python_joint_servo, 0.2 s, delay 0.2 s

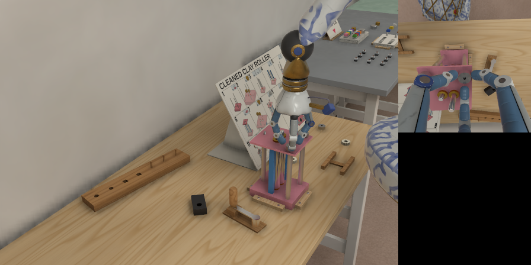R joints -54 22 2 123 -1 34 -31, 269 311 205, 0 1 -100, 4 100 1, 29, tips 0 -22 146, 19 11 146, -20 11 146. Torso joints 585. Base. Camera -532 914 785, 80 -35 -48, -42 -91 -5
arm.servo_j([-0.944, 0.390, 0.036, 2.155, -0.010, 0.592, -0.547])
arm.gripper.move(0.029)
arm.move_thumb(0.000, -0.022, 0.146)
arm.move_index(0.019, 0.011, 0.146)
arm.move_middle(-0.020, 0.011, 0.146)
torso.move(0.585)
base.move(0.000, 0.000, 0.000)

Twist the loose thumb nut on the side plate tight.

arm.servo_j([-0.754, 0.402, 0.253, 2.155, -0.162, 0.599, -1.341])
arm.move_middle(-0.019, 0.011, 0.146)
